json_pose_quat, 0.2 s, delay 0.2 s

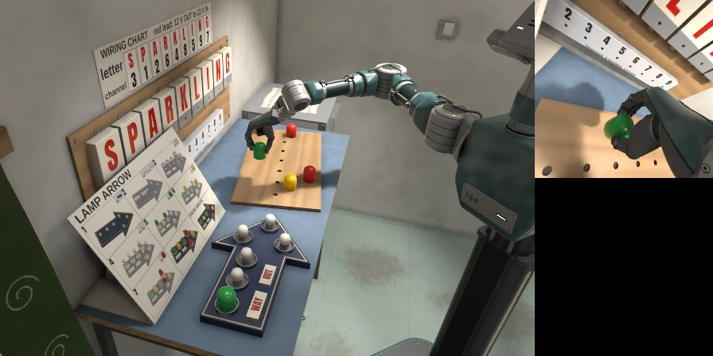R 368 -603 132, 1 -1 -100, 59 -80 1, 33, tips 15 22 124, 24 70 125, 7 71 125, -10 43 56, -22 42 51. Base. Camera 840 417 758, -37 -75 -55, -90 43 3
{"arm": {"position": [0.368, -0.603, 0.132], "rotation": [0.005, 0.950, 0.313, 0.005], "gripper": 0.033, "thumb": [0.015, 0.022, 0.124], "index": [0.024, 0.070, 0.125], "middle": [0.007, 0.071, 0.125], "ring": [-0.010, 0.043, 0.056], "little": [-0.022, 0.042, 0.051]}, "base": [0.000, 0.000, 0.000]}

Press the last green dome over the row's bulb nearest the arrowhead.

{"arm": {"position": [0.417, -0.513, 0.132], "rotation": [0.002, 0.947, 0.322, 0.009], "gripper": 0.018, "thumb": [0.019, 0.062, 0.108], "index": [0.021, 0.051, 0.119], "middle": [0.006, 0.051, 0.117], "little": [-0.021, 0.042, 0.051]}}
